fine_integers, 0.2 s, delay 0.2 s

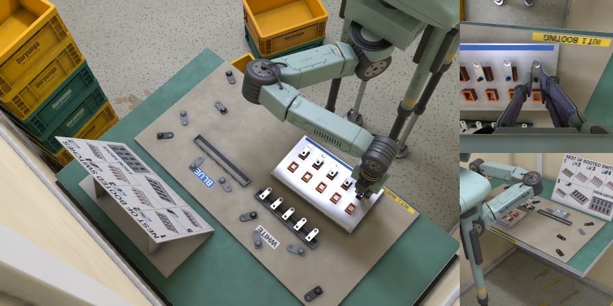R 527 233 57, 0 0 -100, -2 100 0, 14. Base. Camera 1084 375 1376, -27 -35 -90, -68 73 -8
52703,23283,5691,-366,31412,-34,1367,0,0,0

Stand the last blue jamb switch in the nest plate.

52838,23251,5358,-357,31406,-55,2786,-3,-11,0
